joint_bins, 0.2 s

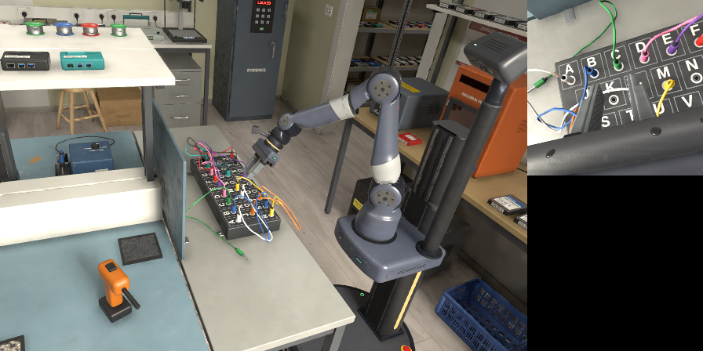R joints 44 21 101 43 37 -74, 461 -262 175, 60 -2 -80, -2 -100 1, 30. Torso joints 471. Base. Camera 997 852 924, -40 -75 -52, -91 41 12

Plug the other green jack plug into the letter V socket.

123 117 117 122 142 156 70 128 128 128 128
